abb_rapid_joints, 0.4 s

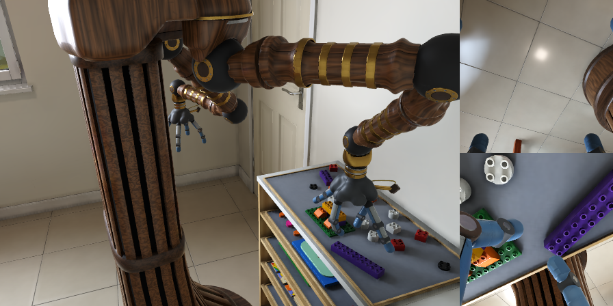R joints 61 97 -133 130 64 -53 -111, 445 -319 77, 0 0 -100, -99 -11 0, 47, tips 0 -33 179, 144 0 160, 0 33 179, -146 0 158. L joints 10 43 92 104 -44 -98 38, 251 730 15, 0 0 -100, 86 -50 0, 195, tips 0 110 179, 110 0 179, 0 -110 179, -110 0 179. Torso joints 418. Base. Camera -238 -1031 767, 36 83 -42, 91 -41 -4
T_ROB_R: MoveAbsJ [61.1,97.3,-133.4,130.4,64.2,-52.8,-111.0], vmax, fine, tool0;
T_ROB_R: g_MoveTo 47.0;
T_ROB_R: Set_thumb [0.0,-33.4,178.8];
T_ROB_R: Set_index [143.6,0.0,159.8];
T_ROB_R: Set_middle [-0.3,33.3,179.3];
T_ROB_R: Set_ring [-145.9,0.0,157.7];
T_ROB_L: MoveAbsJ [10.4,43.4,92.5,103.7,-44.0,-98.5,38.1], vmax, fine, tool0;
T_ROB_L: g_MoveTo 195.4;
T_ROB_L: Set_thumb [0.0,109.7,178.8];
T_ROB_L: Set_index [109.8,0.0,178.8];
T_ROB_L: Set_middle [0.0,-109.8,178.8];
T_ROB_L: Set_ring [-109.8,0.0,178.8];
Set_torso [417.6];
Set_base [0.0,0.0,0.0];

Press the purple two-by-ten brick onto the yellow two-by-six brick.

T_ROB_R: MoveAbsJ [72.3,95.2,-134.1,129.5,62.1,-53.6,-127.8], vmax, fine, tool0;
T_ROB_R: g_MoveTo 45.1;
T_ROB_R: Set_thumb [0.0,-32.3,178.8];
T_ROB_R: Set_index [146.4,0.0,157.0];
T_ROB_R: Set_middle [-0.3,32.2,179.3];
T_ROB_R: Set_ring [-145.9,0.0,157.8];
T_ROB_L: MoveAbsJ [10.5,43.7,92.0,104.2,-44.5,-99.1,37.9], vmax, fine, tool0;
Set_torso [410.3];
Set_base [0.1,0.2,0.0];
